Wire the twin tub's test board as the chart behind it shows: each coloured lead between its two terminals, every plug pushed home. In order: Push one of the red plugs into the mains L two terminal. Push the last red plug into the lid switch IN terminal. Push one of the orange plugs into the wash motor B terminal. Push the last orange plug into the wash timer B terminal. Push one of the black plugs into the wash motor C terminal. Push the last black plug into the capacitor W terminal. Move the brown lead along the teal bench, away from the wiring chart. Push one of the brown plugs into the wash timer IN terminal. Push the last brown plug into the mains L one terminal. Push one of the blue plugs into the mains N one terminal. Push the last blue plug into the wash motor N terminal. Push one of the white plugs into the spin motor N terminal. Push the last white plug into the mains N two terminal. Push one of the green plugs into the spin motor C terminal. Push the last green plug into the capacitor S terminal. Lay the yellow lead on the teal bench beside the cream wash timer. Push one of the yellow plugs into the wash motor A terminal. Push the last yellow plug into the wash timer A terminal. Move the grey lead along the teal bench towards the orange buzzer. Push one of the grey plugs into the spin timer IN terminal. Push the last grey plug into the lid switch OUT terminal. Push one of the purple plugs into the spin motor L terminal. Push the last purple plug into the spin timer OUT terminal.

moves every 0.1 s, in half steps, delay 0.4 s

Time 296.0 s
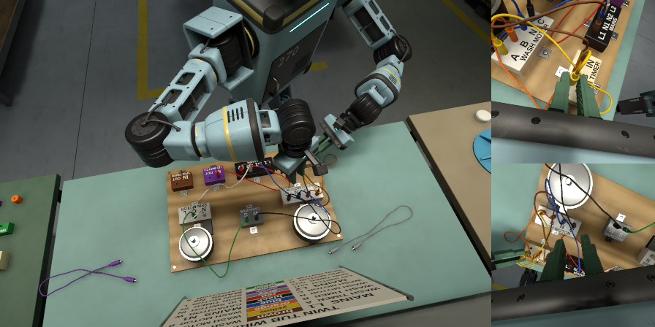C560 R526671339510599489428500431023e444626344 L546708379431566470459499591012e623679462

L500514500
hold
hold
hold
L500514500502500499500
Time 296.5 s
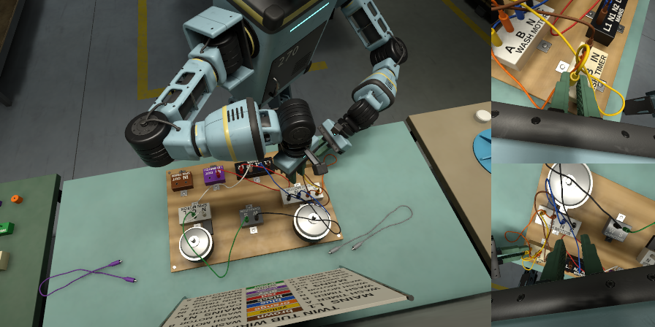C560 R526671339510599489428500431023e444626344 L547714379431566469459500591012e621682463

L500520500
L500526500
L500528500
L501522502
hold
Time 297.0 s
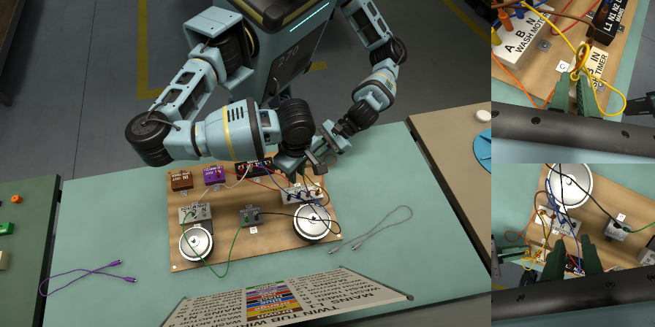C560 R526671339510599489428500431023e444626344 L547715379431565469459500591012e621682464

hold
L501512502
L500504500504500495510
L500502500502500496507
L502496499
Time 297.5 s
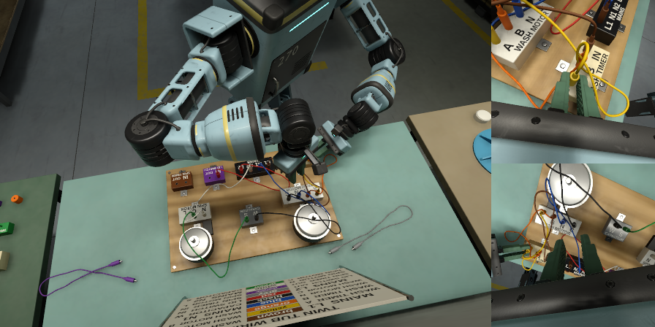C560 R526671339510599489428500431023e444626344 L546716379430564469459500591012e621683464

hold
R504502500 L504496502
R529508497 L517480509
R557514495500504500500 L534460515e534474515
R588520495504526495500 L553436523
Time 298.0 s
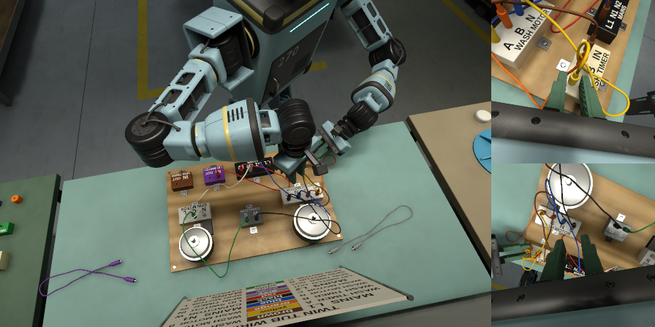C560 R526671339510599489428500431023e444626344 L547716379431566469459500591019e621683464

R606524496508548491500 L564418530502498499504
R610526494512562488500 L563404537503496498500
R603524493514568487500 L559404542503492498500
R594522494514570487500e581502492 L569422555505488497500
R589520494514570487500e576502495 L581446568508484493500
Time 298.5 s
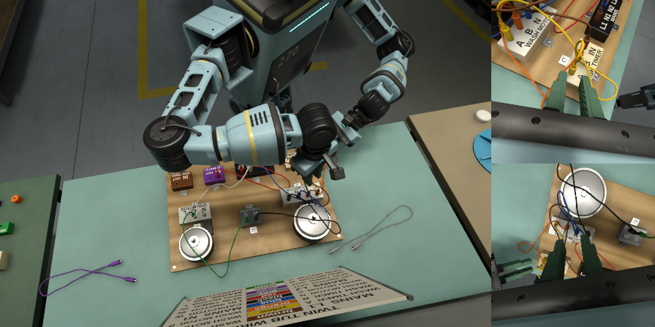C560 R540674338511599490420503441023e454626340 L555705383432566469458500591020e627678467

R588520495515570489500e572508500 L593466576509480492500
R583522496517568490500e568514502 L595480576509478492500
R582516494516568488500 L598480577508478493500
R580522495517568490500 L599486579508476493500
R581518497517568490500 L598482577508476493500
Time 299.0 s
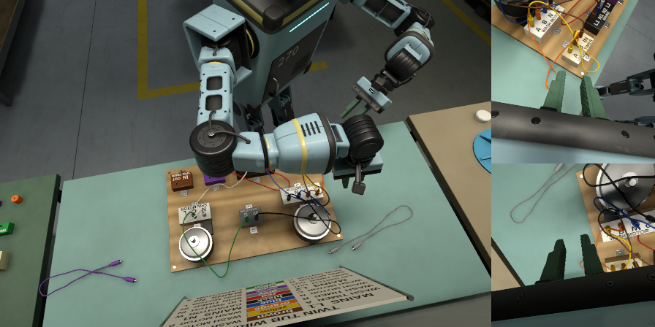C560 R566680336516598494401517500023e478626336 L574685397439570464448498585023e642666481

R581522497518568492500 L598482577508474493500
R580534495519568493500 L596484578507474492500e497450615
R578546494521568492500 L599484579507474492500
R569562495521568492500 L601482578505474493500
R561576494521566492500 L598484577504476495500
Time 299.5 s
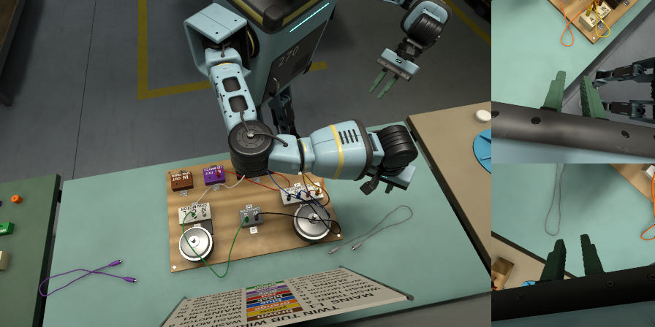C560 R588686335522597498423519561023e497630338 L601680418452577457430496571023e649657511

R549582497519556493500 L596484578504478495500
R537582497516546495500 L595484576504480495500
R526568497510528497500 L585484566502484496500
R518548499503512498500 L572488555501488497500
R511526498500504500500 L555490542501492497500
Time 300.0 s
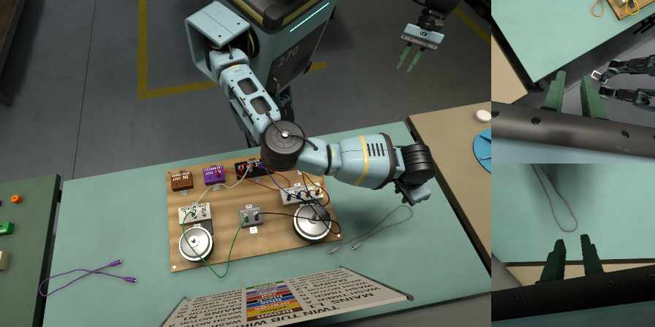C560 R607701334528596501474506597023e514639344 L627675439468581451415498553023e645644540

L538492529
R499500498 L521496516
hold
hold
hold
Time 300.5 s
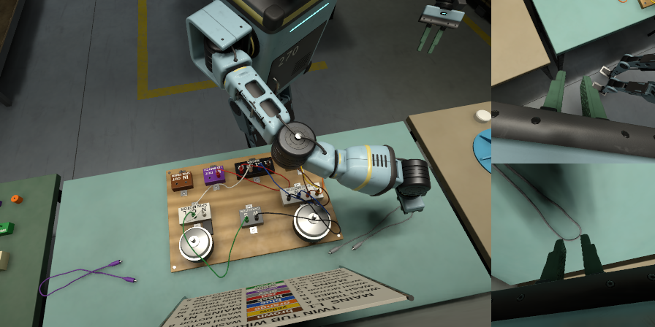C560 R612714334529596502492500600023e522648350 L646671455476582448409500542023e637635556

hold
R502518499
R503538498
R503552501
R503550498502500499500
R501544497
